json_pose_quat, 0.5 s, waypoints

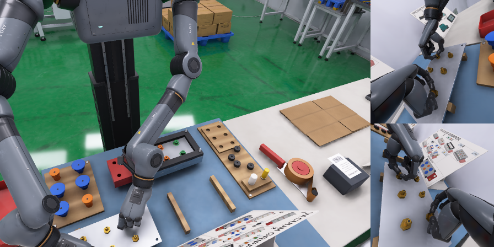R 620 -293 40, 3 8 -100, 71 70 8, 0, tips 16 35 107, 25 55 109, 6 45 63, -14 43 56. L 559 -151 39, 3 -8 -100, -76 64 -8, 0, tips 17 -36 108, 25 -56 109, 6 -45 63, -13 -42 57. Base. Camera 937 -230 821, -62 39 -68, 46 88 9
{"right": {"position": [0.620, -0.293, 0.040], "rotation": [0.003, -0.384, -0.922, -0.043], "gripper": 0.000, "thumb": [0.016, 0.035, 0.107], "index": [0.025, 0.055, 0.109], "middle": [0.006, 0.045, 0.063], "ring": [-0.014, 0.043, 0.056]}, "left": {"position": [0.559, -0.151, 0.039], "rotation": [0.000, 0.421, -0.906, 0.042], "gripper": 0.000, "thumb": [0.017, -0.036, 0.108], "index": [0.025, -0.056, 0.109], "middle": [0.006, -0.045, 0.063], "ring": [-0.013, -0.042, 0.057]}, "base": [0.000, 0.000, 0.000]}

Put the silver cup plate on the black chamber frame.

{"right": {"position": [0.620, -0.293, 0.061], "thumb": [0.022, 0.061, 0.089], "index": [0.023, 0.032, 0.089], "ring": [-0.013, 0.043, 0.056]}, "left": {"position": [0.559, -0.151, 0.062], "rotation": [0.000, 0.419, -0.907, 0.043], "thumb": [0.022, -0.062, 0.090], "index": [0.023, -0.032, 0.089]}}
